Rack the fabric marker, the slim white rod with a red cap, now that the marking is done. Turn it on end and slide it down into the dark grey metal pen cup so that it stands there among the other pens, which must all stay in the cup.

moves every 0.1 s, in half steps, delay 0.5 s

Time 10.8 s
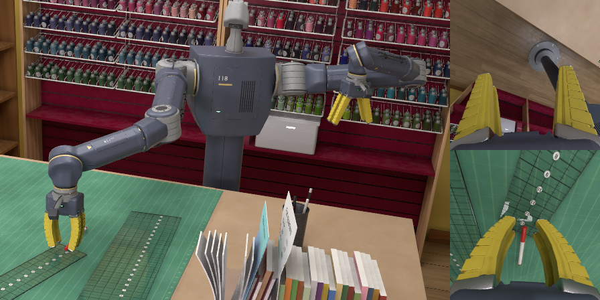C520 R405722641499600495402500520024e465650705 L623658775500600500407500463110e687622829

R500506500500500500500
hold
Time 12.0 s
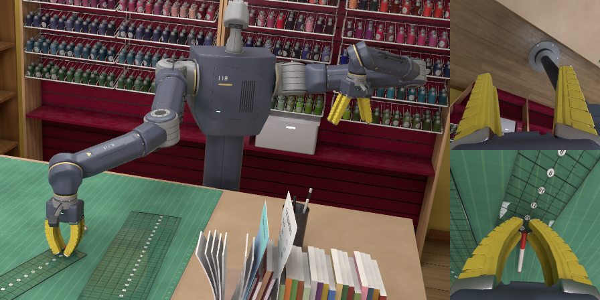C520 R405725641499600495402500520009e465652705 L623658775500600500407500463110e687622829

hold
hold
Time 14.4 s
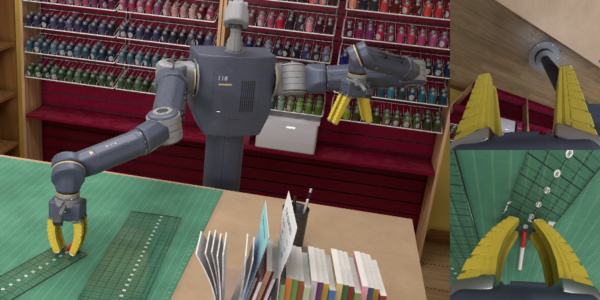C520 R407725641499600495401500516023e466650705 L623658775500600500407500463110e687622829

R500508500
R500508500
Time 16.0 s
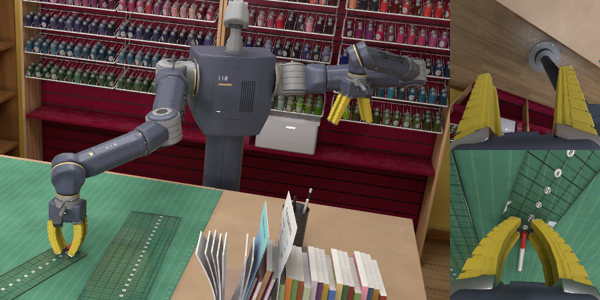C520 R407726641499600496401500516015e466651705 L623658775500600500407500463110e687622829

R500456500
R500448500
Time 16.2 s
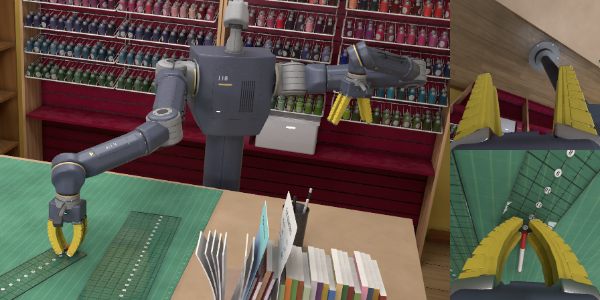C520 R407726641499600495401500516009e466651705 L623658775500600500407500463110e687622829

R500464500
hold
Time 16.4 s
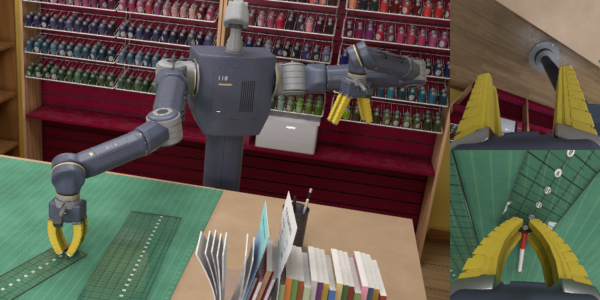C520 R407726641499600495401500516008e466651705 L623658775500600500407500463110e687622829

hold
hold
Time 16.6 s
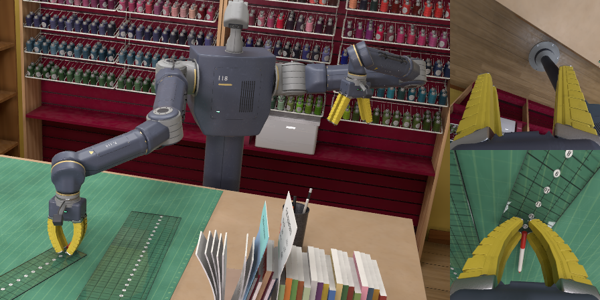C520 R407724641499600495401500516008e467649705 L623658775500600500407500463110e687622829

hold
Re500518500
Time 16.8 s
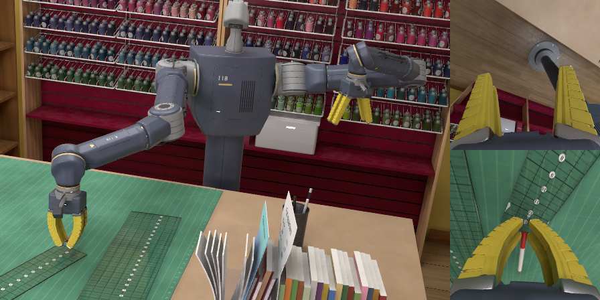C520 R407718641499600495401500516008e468646705 L623658775500600500407500463110e687622829

Re502538502
Re500548504
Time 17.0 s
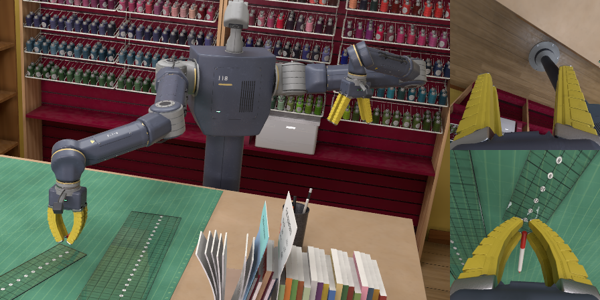C520 R407716641499600495401500516008e468645705 L623658775500600500407500463110e687622829

Re498550504
Re494550506
Re490550507
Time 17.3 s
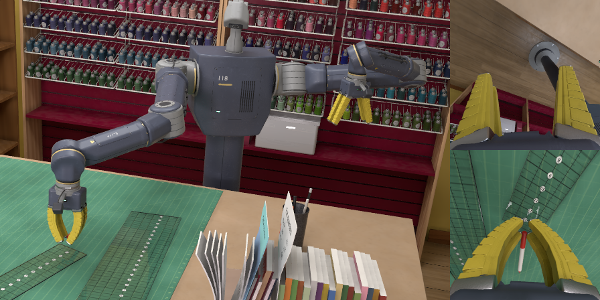C520 R407716641499600495401500516008e468645705 L623658775500600500407500463110e687622829

Re487548509
Re485548509
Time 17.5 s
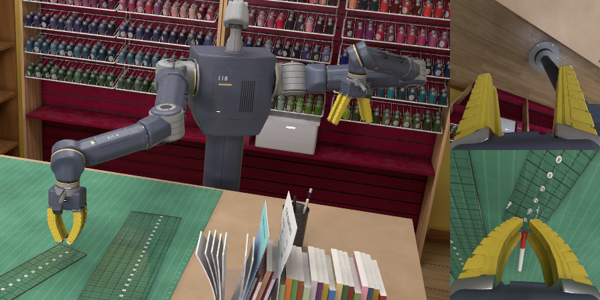C520 R407716641499600495401500516008e468648705 L623658775500600500407500463110e687622829

Re481546509
R500498500e483544511
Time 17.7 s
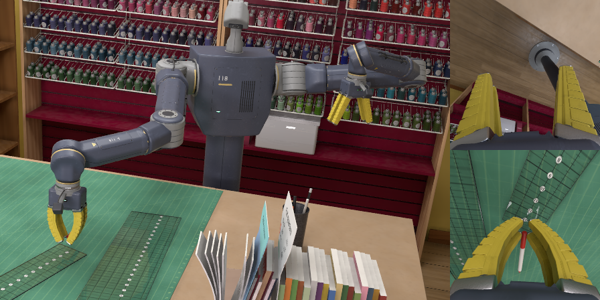C520 R407716641499600495401500516008e468654705 L623658775500600500407500463110e687622829

R510480501496502502500e503536510
R522462504492506505500e536516505
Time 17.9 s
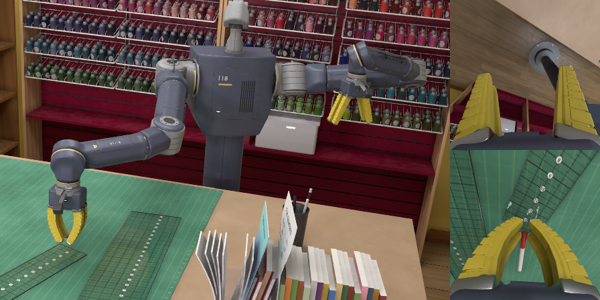C520 R407716641499600495401500516008e467661707 L623658775500600500407500463110e687622829

R540434503489510509500
R550418504487512511500
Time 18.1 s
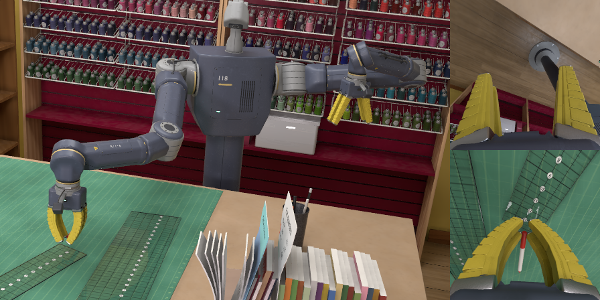C520 R406716641499600495401500516008e466664707 L623658775500600500407500463110e687622829

R558410504485512513500
R562410503487512513500
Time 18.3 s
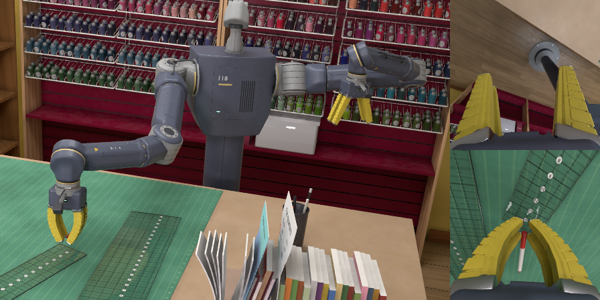C520 R407716641499600495401500516008e465667708 L623658775500600500407500463110e687622829

R566412501487510513500
R566414499489510511500
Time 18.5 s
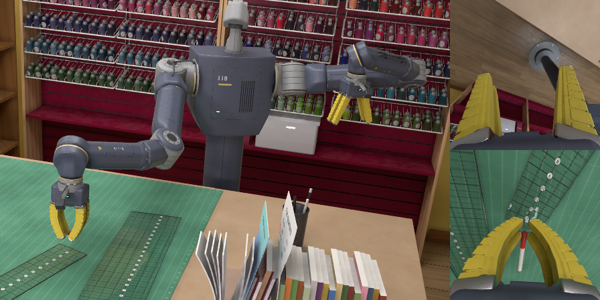C520 R409712642497600492402499518008e468670709 L623658775500600500407500463110e687622829

R570414499489510511500
R570416501487508511500
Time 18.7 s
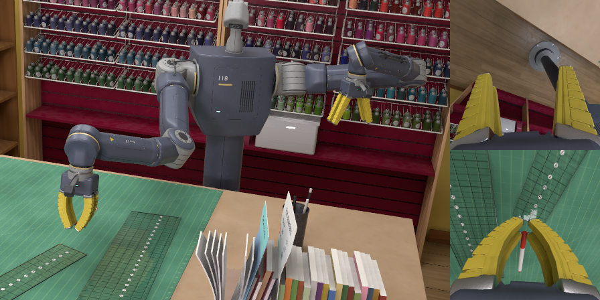C520 R414704642493599487403496522008e477668709 L623658775500600500407500463110e687622829

R574420500487506511500e558490520
R574422500487506511500e552494520
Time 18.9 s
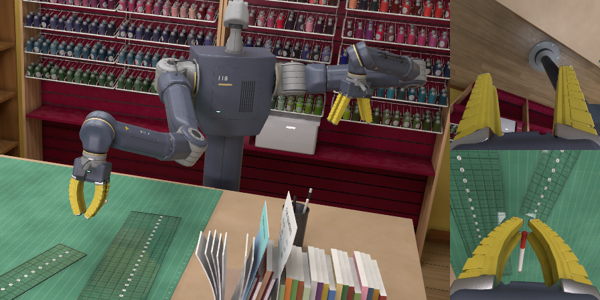C520 R420694643487597482404492527008e486666710 L623658775500600500407500463110e687622828

R576424500487506511500e554490522
R579424504487504511500e548494523
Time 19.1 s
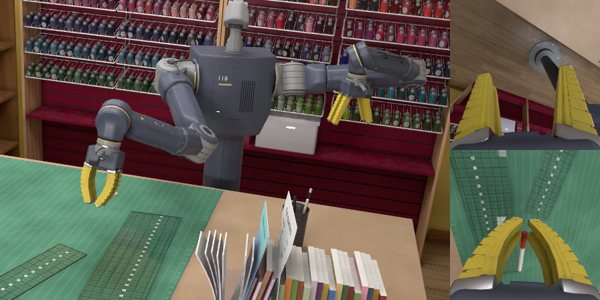C520 R427685643482596478405490530008e494663711 L623658775500600500407500463110e687622829

R583428506487502511500e529514518
R583434506485502511500e521522516
